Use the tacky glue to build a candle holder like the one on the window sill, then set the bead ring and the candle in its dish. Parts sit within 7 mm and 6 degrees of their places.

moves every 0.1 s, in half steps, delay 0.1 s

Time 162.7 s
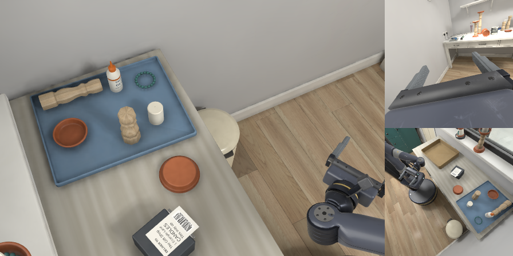C559 R609709359563507577578489438110e644670286

hold
B502498501
B507493502
B513485504
B520478506
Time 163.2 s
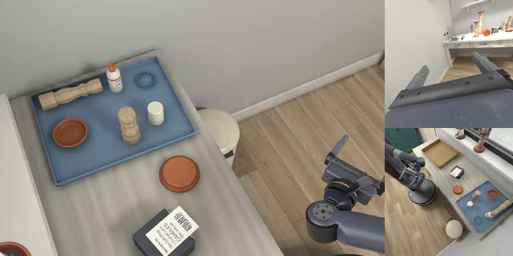C559 R607709362562507578578490438110e643670290

B526472508
R499500503 B531466510
B535461512
B540456513
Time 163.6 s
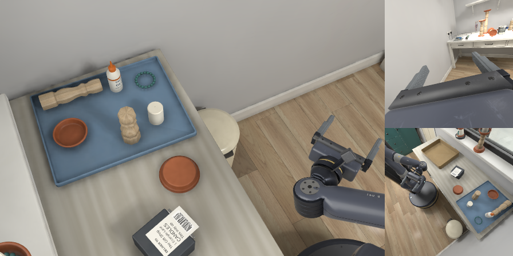C559 R600709380560507580580489441110e638670308

B543453514
B544452514
B545451514
B545451514
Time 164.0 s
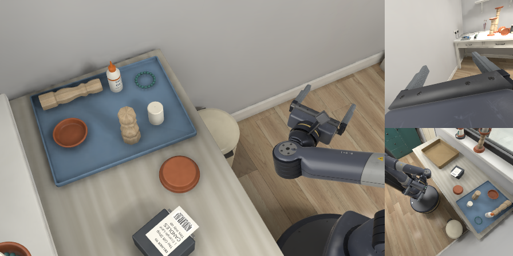C559 R589709405556507582582489444110e629670335

B544452514
B543453514
B539458513
B535462512
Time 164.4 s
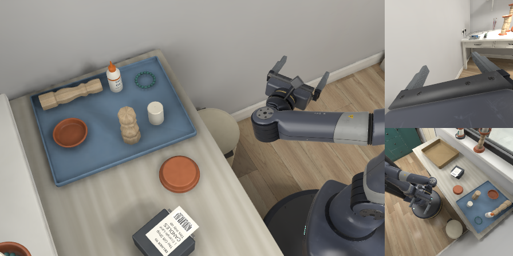C559 R577709429553507585585489448110e620670360

B531466510
B526471508
B519479506
B513486504
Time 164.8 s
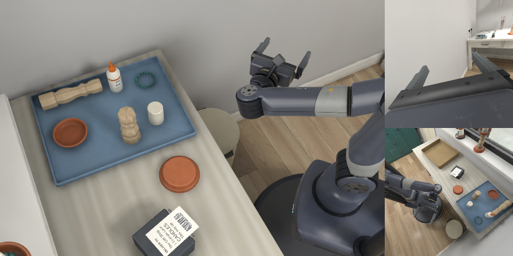C559 R568709444551507586586489450110e614670376

B507493502
hold
hold
hold
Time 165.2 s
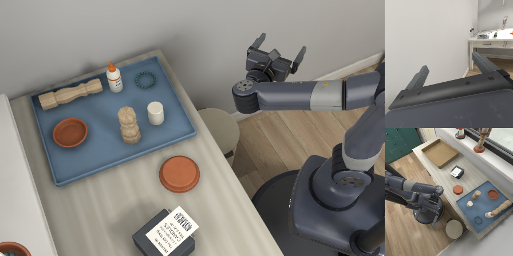C559 R567709445550507586586489450110e613670378

hold
R495502503500496500462
R466508508499470503500
R435516512497444504500
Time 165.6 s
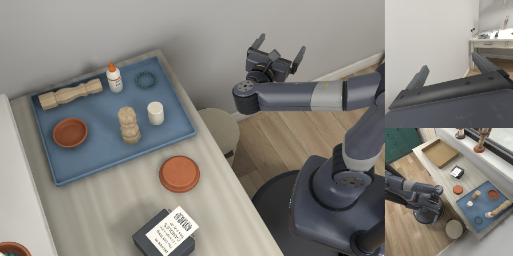C559 R564710446542507591591490459100e615670378

R410524512496438502500
R392530515494438501500
R384532514493440499500
R385532511493444499500
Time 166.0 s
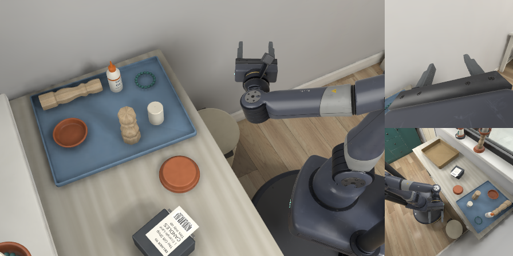C559 R542715449498511599599490503072e617670377

R386534509490446498500
R386534509488448497500
R388532508488450497500
R388534508489452496500
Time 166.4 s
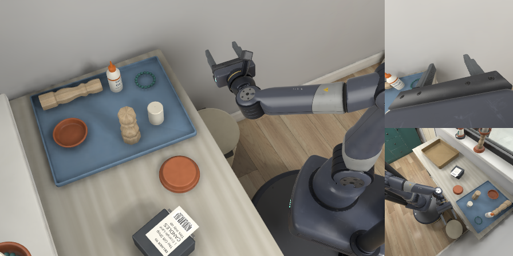C559 R517723451462518591591489541072e611671379

R390534507489452496500
R392534506487454495500
R393532505487456495500
R393532503488456494500
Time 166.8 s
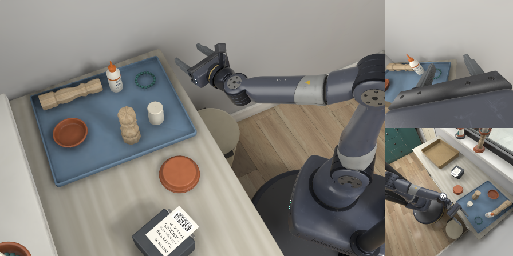C559 R493730452435527571572491569072e600673384

R393532503488454494500
R397530503488454494500
R402530503488454494500
R405528502490454494500
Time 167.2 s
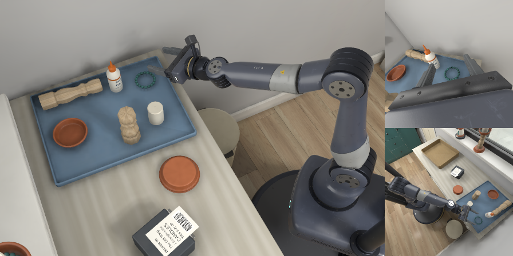C559 R470738452417536543544495590072e586678394

R422520500492456493500
R440514496492456493500
R458510496493456490500
R470508497495460489500
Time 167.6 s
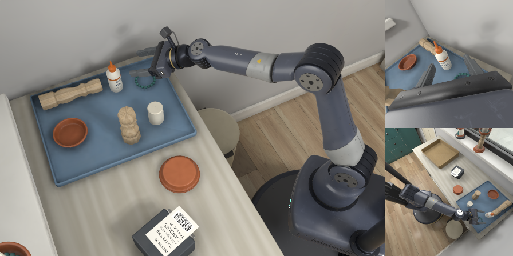C559 R456742451411544511512499599072e576687404

R486504498497476495500
hold
hold
R502498499
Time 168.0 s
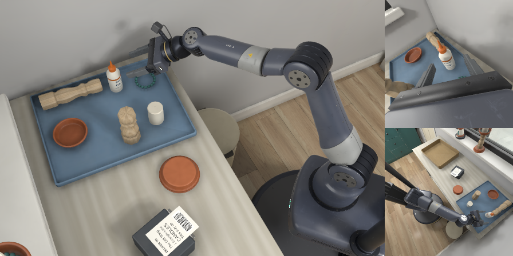C559 R454743451412547501501500600072e574689407

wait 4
R504496498
hold
hold
hold
R488510494
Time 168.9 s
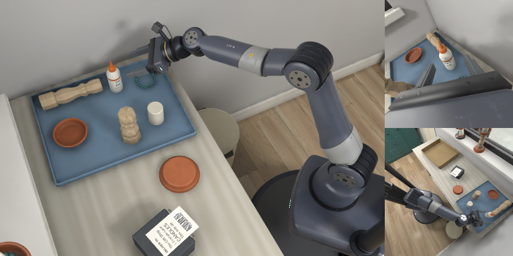C559 R454743451411547501501500600072e574689407

R473524491
R455538486
R445544487500500500488
R442540490
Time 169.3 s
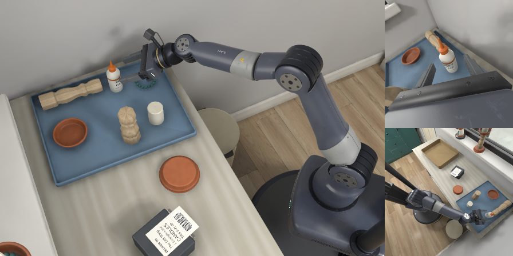C559 R444751448412547501501500600067e566695408

R450530498
R464518500
R478510500
R491502500
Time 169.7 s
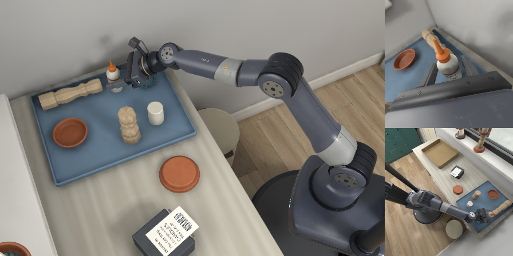C559 R436756448412547501501500600060e559703410

hold
hold
R503498501500500500460
R503498501500500500460
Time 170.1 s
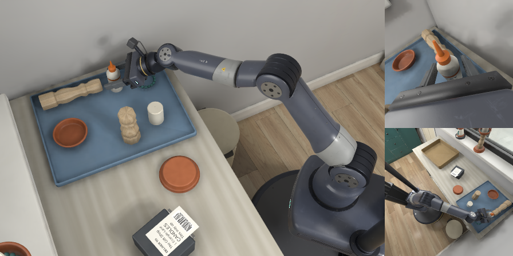C559 R435756448412547501501500600054e559703410

R503498501500500500460
R502498499500500500460
R502498499500500500490
R502498499500500500490
R502498499498500501490
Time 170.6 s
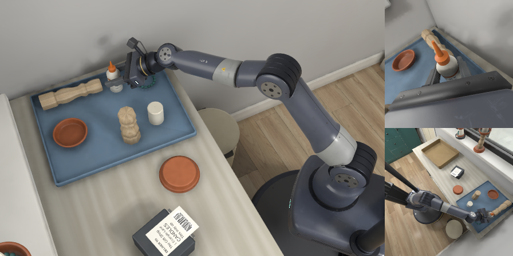C559 R435756448412547501501500600041e559703410

hold
R503500501500500500500
hold
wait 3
R507480492493502499500
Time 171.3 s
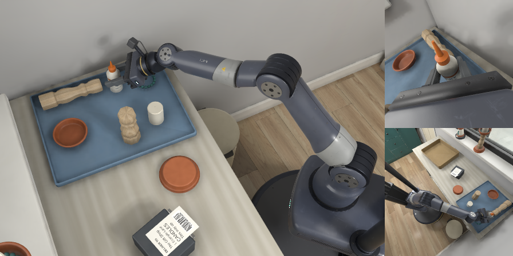C559 R435756448412547501501500600041e559703410

R512456483487506500500
R518426473478510500500
R525410464470512499500
R527404460468512498500
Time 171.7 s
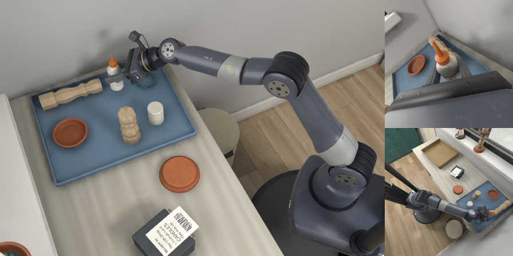C559 R439742442412547499508516598041e564696406

R526404458468512498500
R529406455462514496500
R534412450455518495500
R543426437444524494500
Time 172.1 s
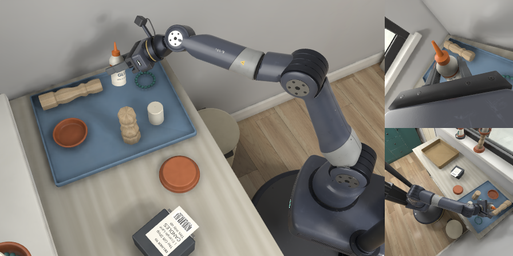C559 R445722432413549495519543588041e573687400

R548450425434528492500
R552474419429532490500
R553498421428532488500
R552518419424532486500
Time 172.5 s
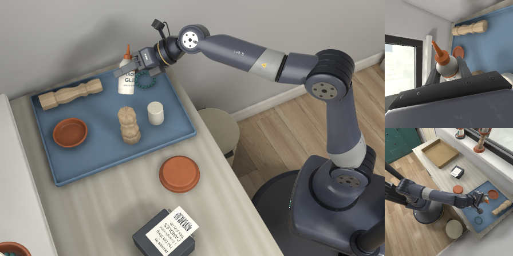C559 R456716415414550489540578548041e585679391

R551532422426532485500
R550540425427534482500
R550544425429534481500
R547548428430534479500
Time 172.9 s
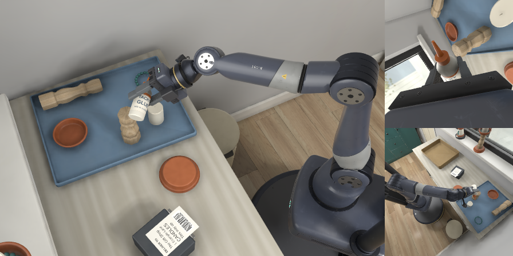C559 R467725398417553481555583489041e594674385

R548552430429534477500
R545556433431534478500
R544562434432536475500
R543566437431538473500
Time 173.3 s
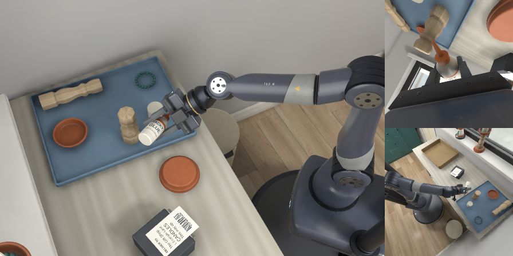C559 R477738383421555474557551436041e599673381

R539564443436536473500
R535558452444530476500
R526546463457524481500
R518532473471516485500
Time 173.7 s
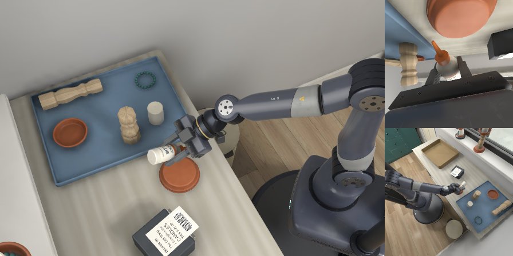C559 R484751372424557469543509410041e600673380

R511518486482510491500
R506508495
hold
hold
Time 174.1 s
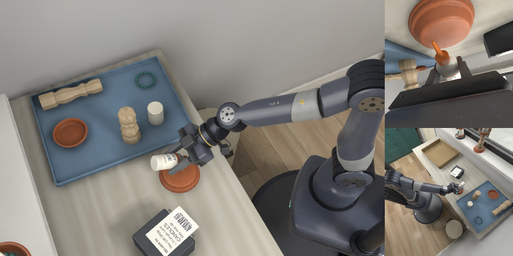C559 R485754370425558468539500408041e599673380

hold
hold
hold
R501498502
R499500503498500501500
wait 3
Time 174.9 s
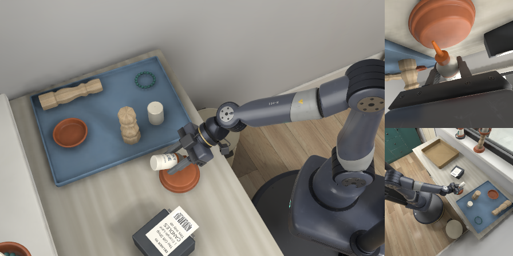C559 R485754370425557468539500408041e599673380

R495496494498500505500
R485492487494500512500
R475492481494500519500
R467490478492500524500
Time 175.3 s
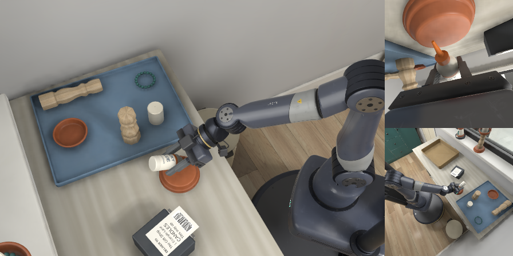C559 R483753368422552466539500408041e596673380

R468492480491500522500
R475494485492500520500
R486502489495500513500
R493510495496500506500
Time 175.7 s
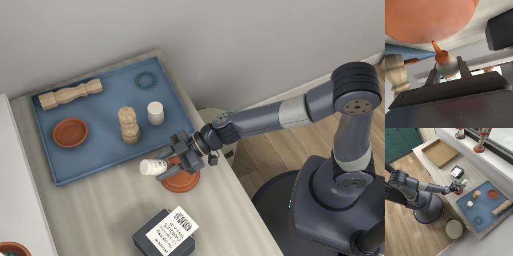C559 R476753364415538463539500408041e590675380

R497514499
R501510502
R503504501
hold
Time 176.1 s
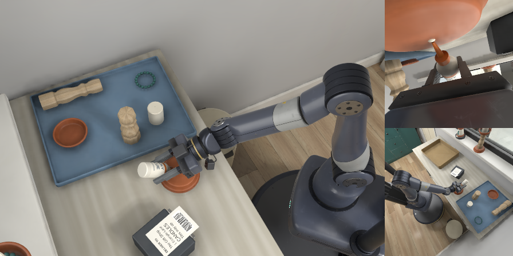C559 R476755363414536463540500408041e587676380

hold
hold
hold
R503502501
R503506501
